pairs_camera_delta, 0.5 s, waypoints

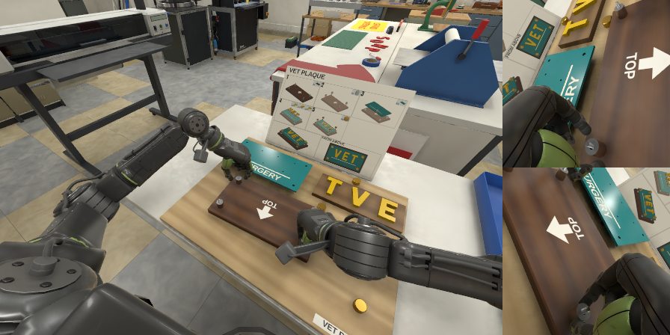R 127 182 501, 0 71 71, -12 -70 70, 5, tips 15 33 124, 16 60 124, 7 45 63, -10 43 56, -22 42 51. L -40 29 644, -1 72 70, -99 9 -10, 19, tips 15 -23 124, 15 -70 125, 6 -44 75, -10 -40 66, -21 -39 59. Base. Camera 531, 0 -71 -70

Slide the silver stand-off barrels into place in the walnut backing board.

R: position x=+0 y=+0 z=+0 rotation rx=+0.1 ry=-0.7 rz=-0.5 grip=-5 thumb thumb_x=+2 thumb_y=+14 thumb_z=-4 index index_x=+2 index_y=-13 index_z=-4 middle middle_x=+0 middle_y=+0 middle_z=+0 ring ring_x=+0 ring_y=+0 ring_z=+0 little little_x=+0 little_y=+0 little_z=+0 | L: position x=+0 y=+6 z=+6 rotation rx=+0.1 ry=+0.4 rz=+0.4 grip=-1 thumb thumb_x=+0 thumb_y=+0 thumb_z=+0 index index_x=+0 index_y=+0 index_z=+0 middle middle_x=+0 middle_y=+0 middle_z=+0 ring ring_x=+0 ring_y=+1 ring_z=+0 little little_x=+0 little_y=+0 little_z=+0 | base forward=+0 left=+0 turn_left=+0.0
